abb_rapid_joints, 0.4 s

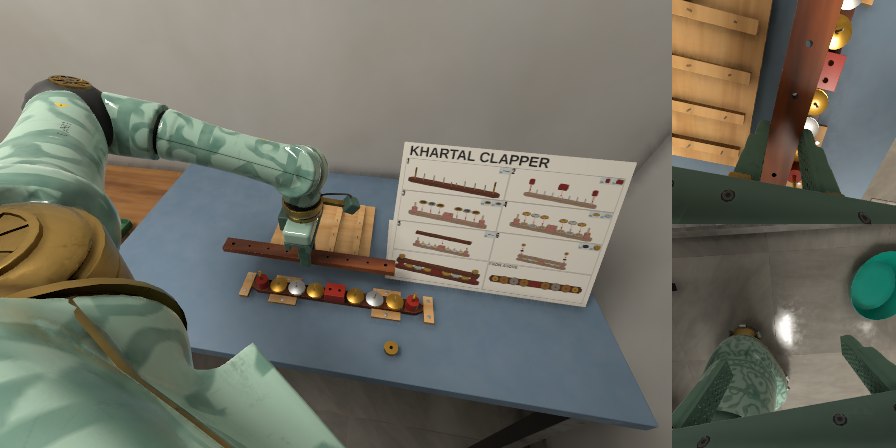R joints 34 -5 116 116 115 120 63, 47 -492 764, -1 0 -100, -72 -69 1, 110. L joints 90 77 -107 121 100 -84 15, 361 363 916, 1 1 -100, -84 -55 -1, 29. Torso joints 364. Base. Head 43 46. Camera 116 55 1402, 51 48 -72, 68 -73 0
T_ROB_R: MoveAbsJ [34.0,-4.8,116.4,115.6,115.3,120.1,63.2], vmax, fine, tool0;
T_ROB_R: g_MoveTo 110.0;
T_ROB_L: MoveAbsJ [89.5,76.6,-107.2,121.0,100.0,-84.5,14.6], vmax, fine, tool0;
T_ROB_L: g_MoveTo 29.3;
Set_torso [363.7];
Set_base [0.0,0.0,0.0];
Set_head [43.1,45.7];

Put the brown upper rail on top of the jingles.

T_ROB_R: MoveAbsJ [34.0,-4.8,116.5,115.6,115.2,120.2,63.0], vmax, fine, tool0;
T_ROB_L: MoveAbsJ [89.6,64.8,-109.2,123.0,97.1,-84.1,29.5], vmax, fine, tool0;
T_ROB_L: g_MoveTo 0.0;
Set_head [43.0,45.7];
